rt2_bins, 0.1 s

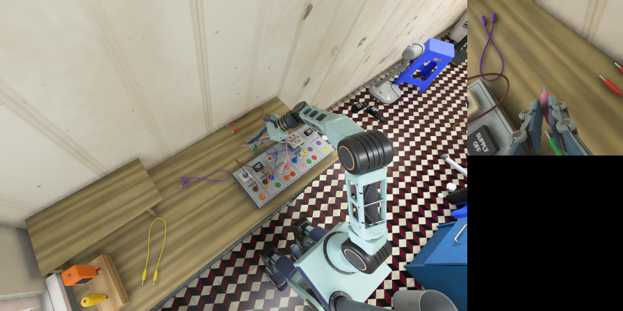R 604 -8 96, 34 53 -78, 89 -44 10, 11. Base. Camera 248 396 952, 36 -30 -88, -58 -81 4

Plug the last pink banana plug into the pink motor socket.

0 117 121 145 108 132 137 255 128 128 128
